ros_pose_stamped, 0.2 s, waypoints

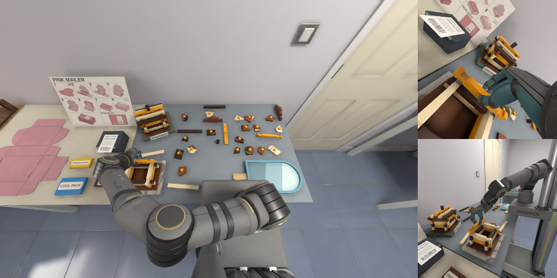R 272 503 124, 0 0 -100, 100 2 0, 10, tips 13 28 104, 18 51 105, 3 51 105. Base. Head 0 58. Camera 8 160 744, 53 0 -85, 0 -100 0
pose: {position: {x: 0.2721, y: 0.5026, z: 0.1244}, orientation: {x: -0.701, y: -0.713, z: -0.001, w: 0.000}}
gripper: {position: 0.0098}
thumb: {thumb_x: 0.0125, thumb_y: 0.0283, thumb_z: 0.1044}
index: {index_x: 0.0176, index_y: 0.0506, index_z: 0.1052}
middle: {middle_x: 0.0031, middle_y: 0.0507, middle_z: 0.1055}
base: {forward: 0.0000, left: 0.0000, turn_left: 0.000}
head: {pan: 0.000, tilt: 1.014}

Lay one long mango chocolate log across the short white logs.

pose: {position: {x: 0.2724, y: 0.5022, z: 0.1235}, orientation: {x: -0.700, y: -0.714, z: -0.001, w: 0.000}}
gripper: {position: 0.0000}
thumb: {thumb_x: 0.0129, thumb_y: 0.0371, thumb_z: 0.1016}
index: {index_x: 0.0173, index_y: 0.0449, index_z: 0.1033}
middle: {middle_x: 0.0032, middle_y: 0.0476, middle_z: 0.1043}
base: {forward: 0.0001, left: 0.0000, turn_left: 0.000}
